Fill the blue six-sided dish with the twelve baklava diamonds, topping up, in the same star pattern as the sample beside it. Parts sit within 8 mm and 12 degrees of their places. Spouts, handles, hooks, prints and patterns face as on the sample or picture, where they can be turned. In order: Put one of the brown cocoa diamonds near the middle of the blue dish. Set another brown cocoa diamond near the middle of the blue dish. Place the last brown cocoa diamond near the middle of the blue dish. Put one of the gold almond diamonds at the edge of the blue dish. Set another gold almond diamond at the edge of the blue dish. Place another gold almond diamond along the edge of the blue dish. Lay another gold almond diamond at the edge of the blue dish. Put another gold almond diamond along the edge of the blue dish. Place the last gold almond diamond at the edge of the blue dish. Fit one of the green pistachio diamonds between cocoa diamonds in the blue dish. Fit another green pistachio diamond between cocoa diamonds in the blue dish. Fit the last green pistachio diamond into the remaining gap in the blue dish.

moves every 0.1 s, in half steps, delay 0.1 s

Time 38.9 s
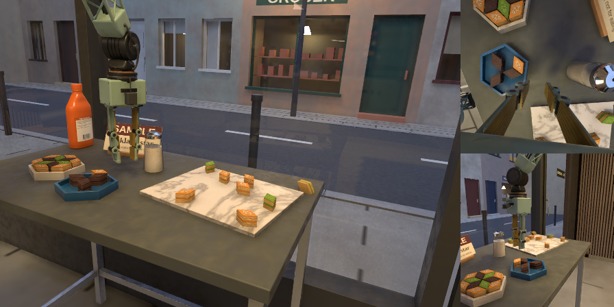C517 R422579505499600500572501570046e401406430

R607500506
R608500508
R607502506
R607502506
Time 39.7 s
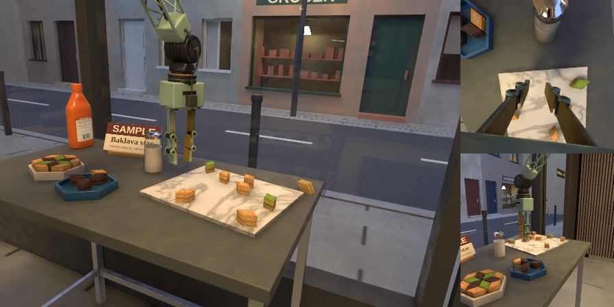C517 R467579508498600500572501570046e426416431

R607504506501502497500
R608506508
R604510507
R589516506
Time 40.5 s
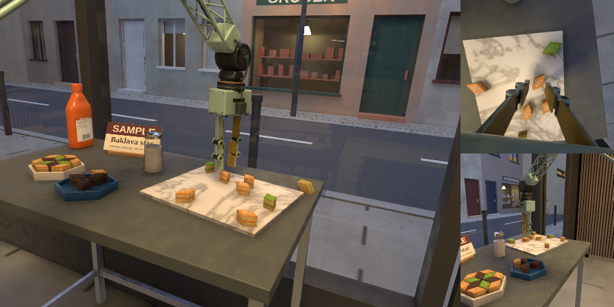C517 R499584510498600500572501569046e446429433

hold
hold
hold
hold
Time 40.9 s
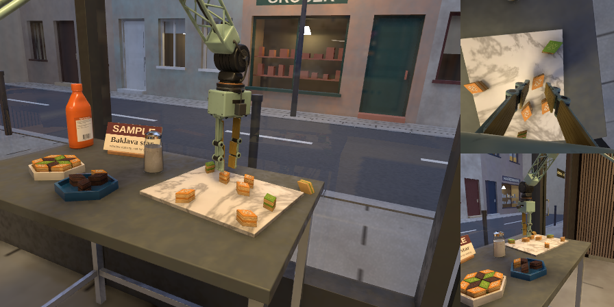C517 R499584510499600500572500569046e445429433

hold
R501514502
R501528502499502498500
R501534502
R498528501
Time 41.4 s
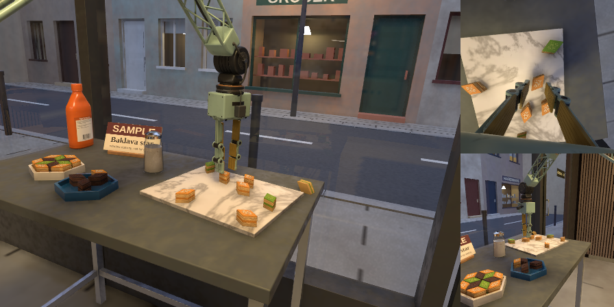C517 R499588510500600500573500568046e446431434

R499516498
R500508500
hold
R500500500500500500487
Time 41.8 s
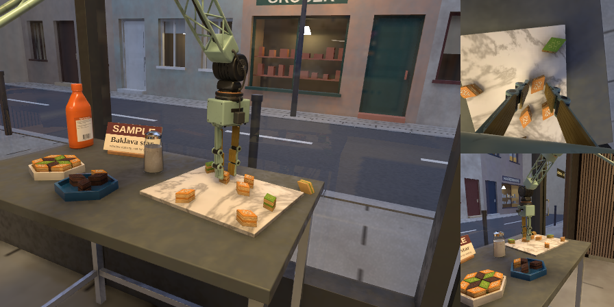C517 R499591510500600500573500568046e446432435

hold
hold
hold
hold
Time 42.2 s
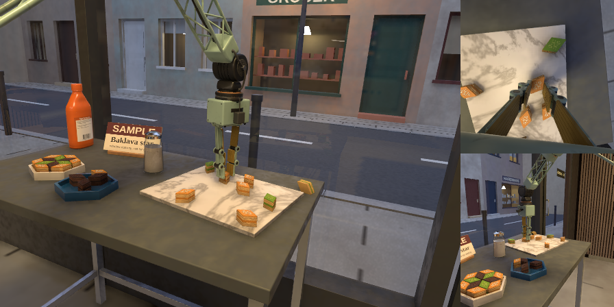C517 R499591510500600500573500568033e446432435

hold
R500480500
R497460499
R478440495
R451438490
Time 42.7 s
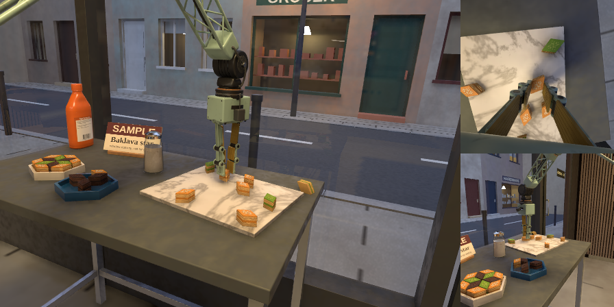C517 R499586510500600500573500568033e444428433

R421450483
R403468478
R394488478
R391494477499498503500
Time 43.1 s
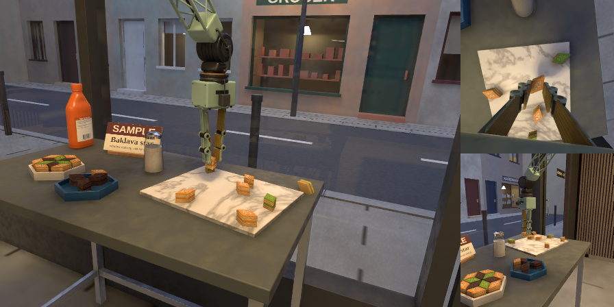C517 R482577506501600501573499568033e431416428

R391498477
R391498477
R391500477
R391500477
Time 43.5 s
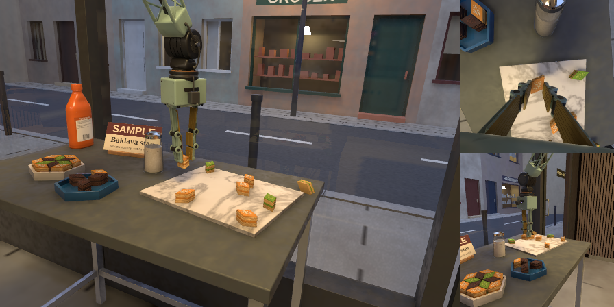C517 R459576501501600501573498569033e419408425

R391500477
R391502477
R391502477
R391502477
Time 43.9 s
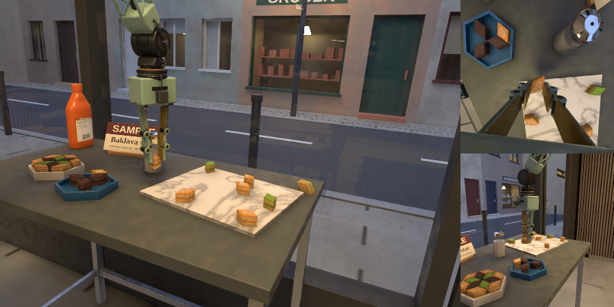C517 R436576496502600501573498569033e406402423

R391504477
R394510478
R409516482497498504500
R429520486
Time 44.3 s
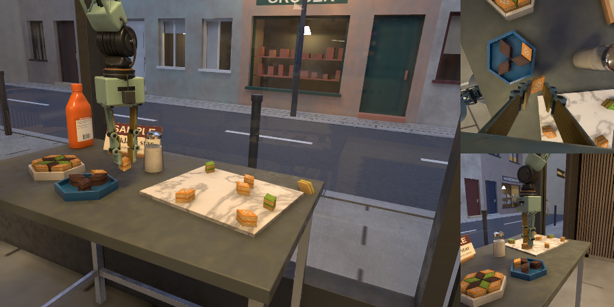C517 R414578492502600501572498569033e394399422

R456520492
R480516496
R496508500
R500504500
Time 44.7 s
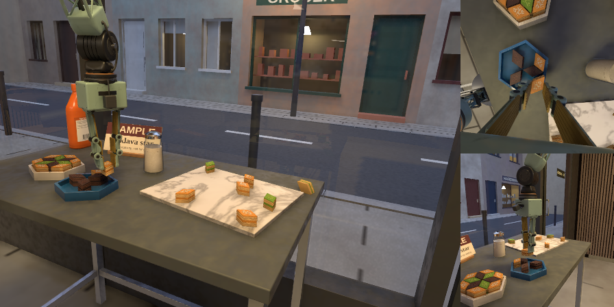C517 R406581490501600500572499569033e392400424

hold
hold
hold
R500510500
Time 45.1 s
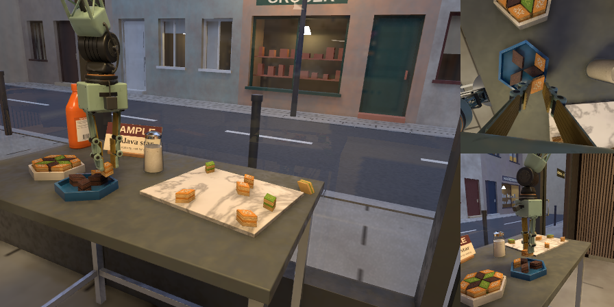C517 R406581490500600500572500569033e392400424

R500520500
R498534501
R498540501
R500536500
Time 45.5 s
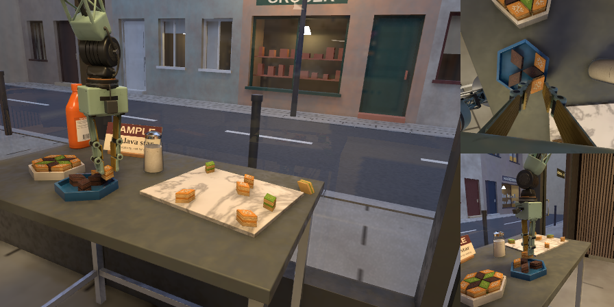C517 R406585490500600500572500569033e393402427

R500524500
R499514498
R500508500
R500504500
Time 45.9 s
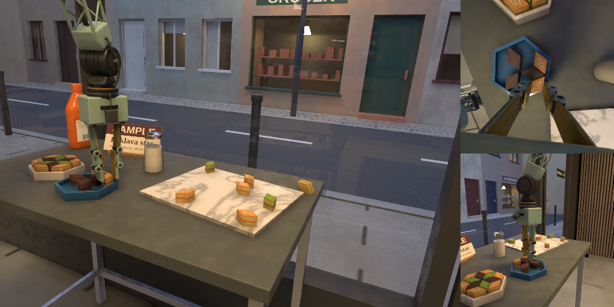C517 R406591490500600500572500569033e394406431

hold
hold
hold
R500500500500500500505
hold
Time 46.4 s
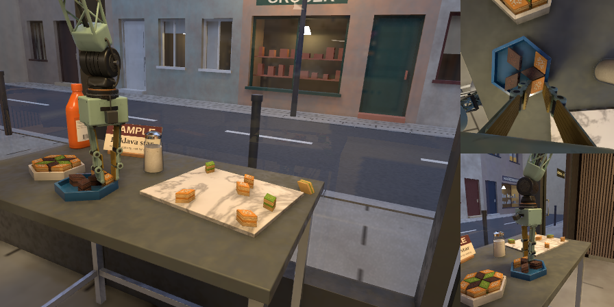C517 R406591490500600500572500569033e394406431

hold
hold
hold
hold
R502480499
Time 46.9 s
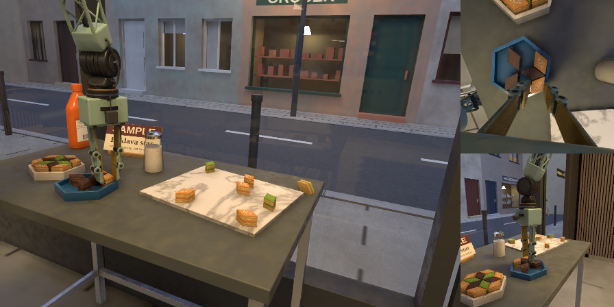C517 R406591490500600500572500569038e394406431

R506460499500502500500
R534448497500506500500
R565452497500512500508
R592464498500516500500
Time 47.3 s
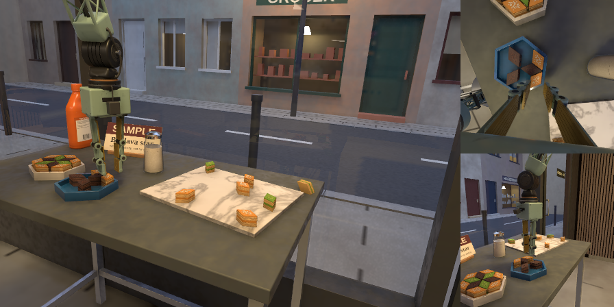C517 R413582490500600500575500566038e396401424

R603478497500516500500
R607494497500516500500
R611498495499516498500
R610500493499516498500
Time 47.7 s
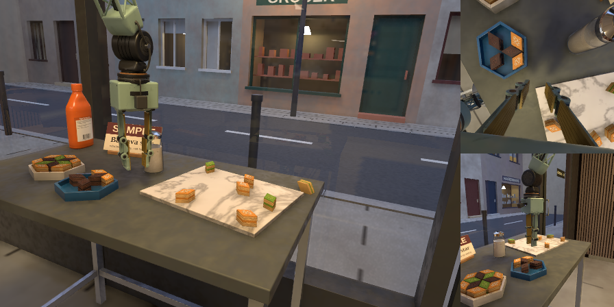C517 R435579489499600500582501557046e409402421

R608502494499516498500
R608502494498516496500
R607500495500516496500
R607500497500516496500
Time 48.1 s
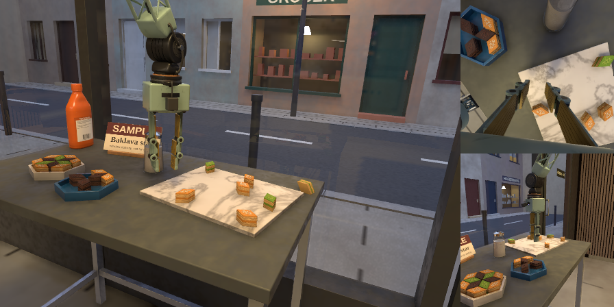C517 R457579488498600500588502547046e422405420

R611502495500516496500
R609502496500516496500
R608502494500516496500
R608502494500516496500
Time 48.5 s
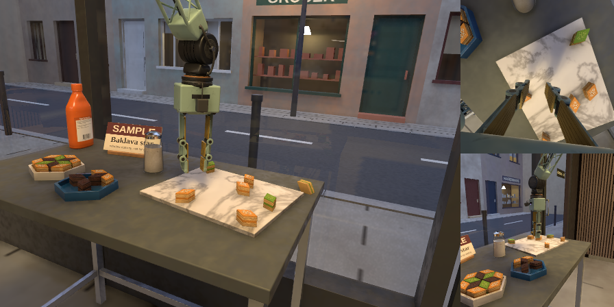C517 R480579487498600500593502536046e435410419

R608504494501516497500
R609506496501516497500
R607510497500516496500
R591516496500516496500
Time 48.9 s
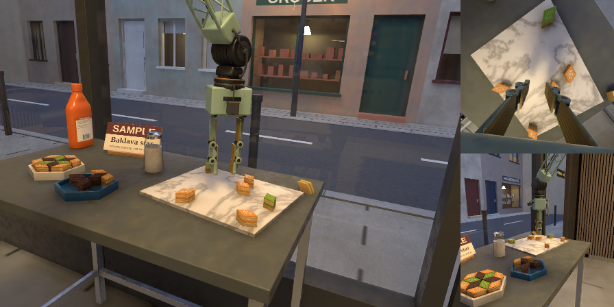C517 R503580486498600500597502525046e448418418

R572520496500516496500
R541520498500512496500
R518516500500508496500
R503510501
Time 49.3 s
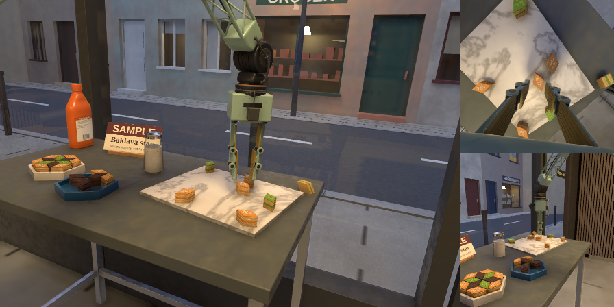C517 R513584485498600500599502516046e454423419

R501504502501502497500
hold
hold
R498514501
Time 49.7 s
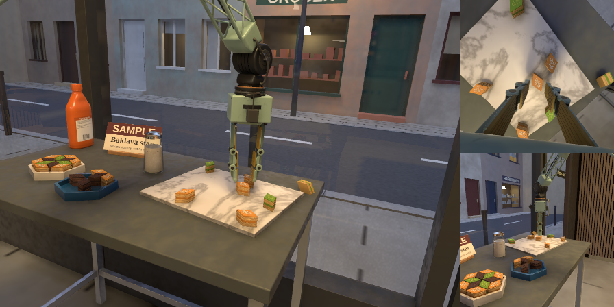C517 R514584486499600500599501515046e454423419

R498528501
R500534500
R500526500
R499516498
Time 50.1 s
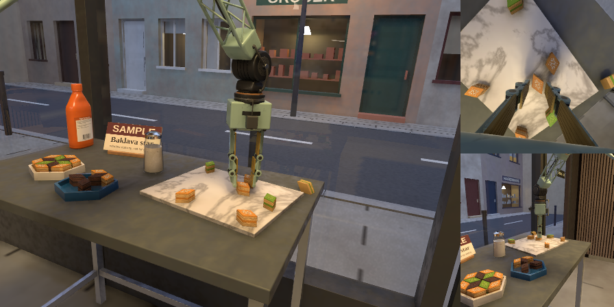C517 R513590486499600500599501515046e455426421

R500510500
hold
hold
R500500500500498500487
hold
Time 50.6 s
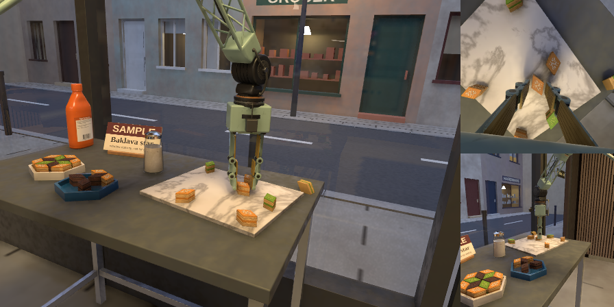C517 R513591486500600500599500515046e456426422

hold
hold
hold
hold
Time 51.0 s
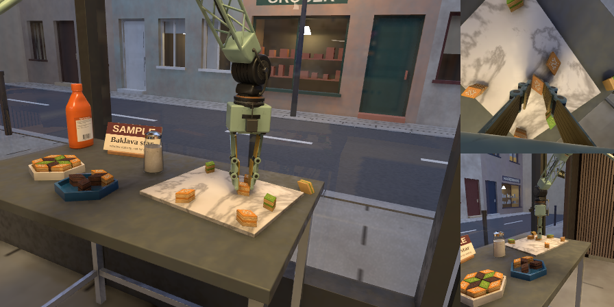C517 R513591486500600500599500516033e456426422

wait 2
R500480500
R496460500500502500500
R475438499500504500500
R450436498500506500500
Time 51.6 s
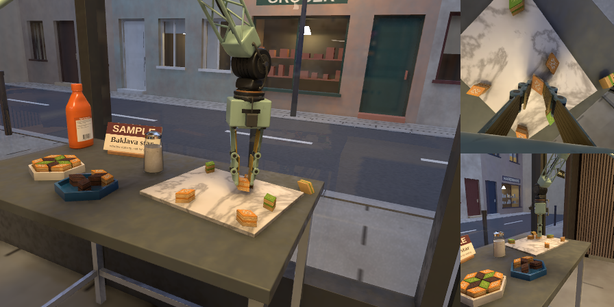C517 R512584486500600500599500515033e453422419

R421448498500508500500
R403470498500510500500
R393488499498510501500
R390494498498508501500
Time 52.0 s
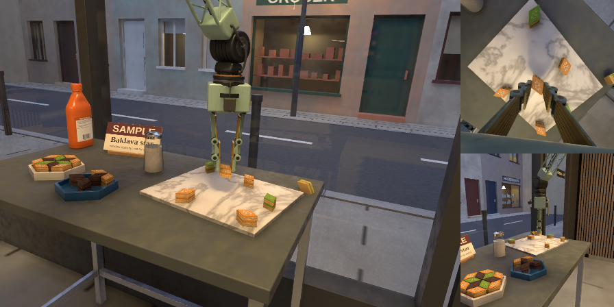C517 R493577485501600501600499508033e439411416

R391498500499508503500
R390500498497508504500
R392500497497508504500
R393500499499508503500
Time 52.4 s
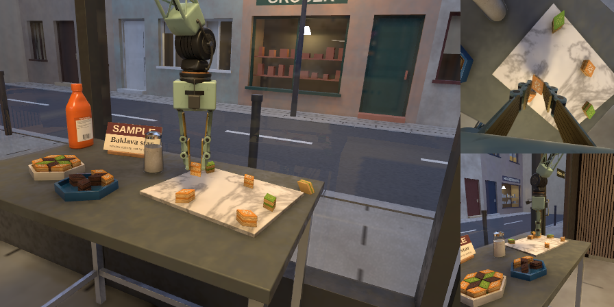C517 R470576484502600500600498502033e426405416

R393500499500508504500
R390500498500508504500
R390500498500510504500
R390500498497510504500
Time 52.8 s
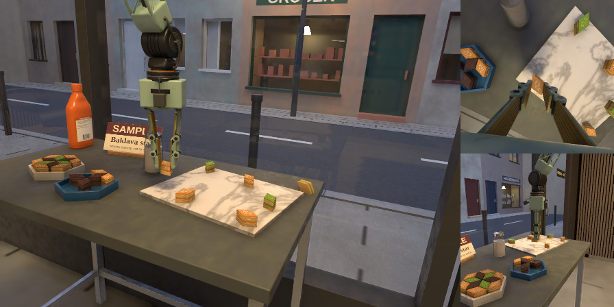C517 R447576484502600501600498496033e414400416

R393502499497508504500
R393500499500508504500
R392500497500508504500
R392500497500508504500
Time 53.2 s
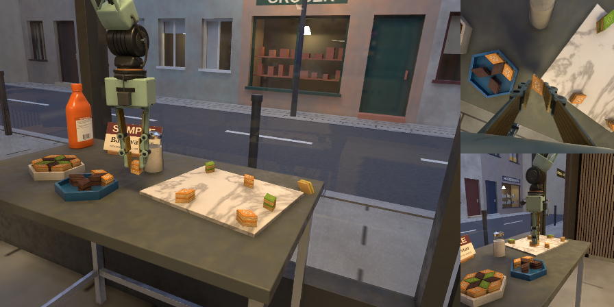C517 R425576483502600500599498489033e401397416

R391500500500508504500
R391500500500508504500
R391502500500508504500
R390504498498510505500
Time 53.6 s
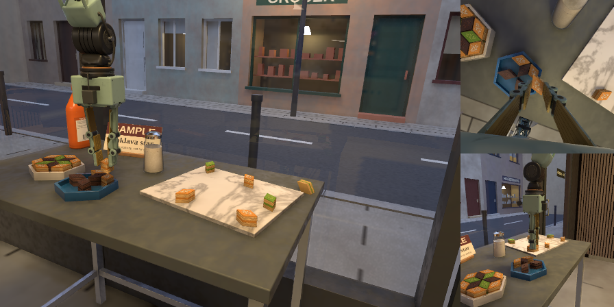C517 R402576483502600501599498483033e388394416

R392504497500510504500
R394508498500508504500
R407516501500508504500
R428520502500508504500
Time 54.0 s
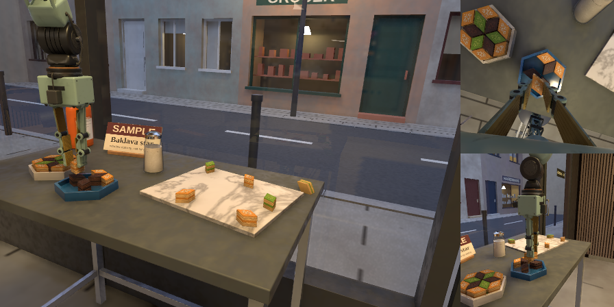C517 R381578482502600500597498477033e376394418

R456520501500508504500
R479516499500506504500
hold
hold
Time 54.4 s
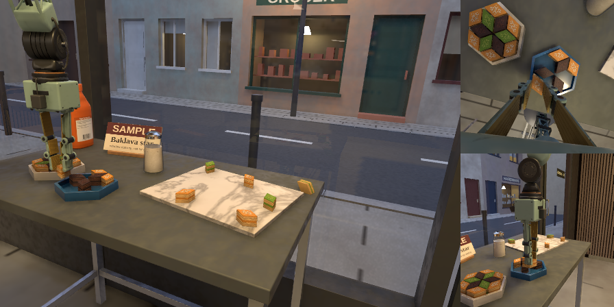C517 R375581482501600500596499473033e373396420

hold
hold
R499510503
R499522503
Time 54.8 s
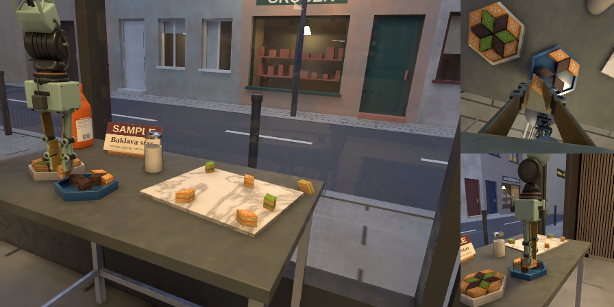C517 R375582482500600500596500473033e374396421

R501536502
R501540497
R499534498
R498524501
